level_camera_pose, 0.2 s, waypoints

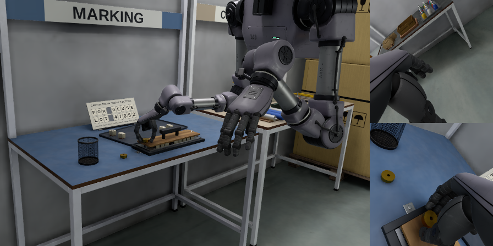R -143 448 1377, 1 100 1, -97 0 23, 32, tips 15 24 124, 23 70 125, 5 71 125, -12 42 58, -27 39 52. L 136 240 745, 0 100 0, 65 0 76, 96, tips 15 12 123, 26 -105 124, 5 -106 125, -16 -106 122, -40 -102 103. Base. Camera 501, 1 26 97, 100 -5 0
R464612594501600501403500523032t500500500i500500500m500500500r500500500l500500500 L534560436500600500565500576096t500500500i500500500m500500500r500500500l500500500 B500500500

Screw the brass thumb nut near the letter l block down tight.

R464612594500600500403500476033m500501500r500498506l500499505 L534560436500600500565501576096
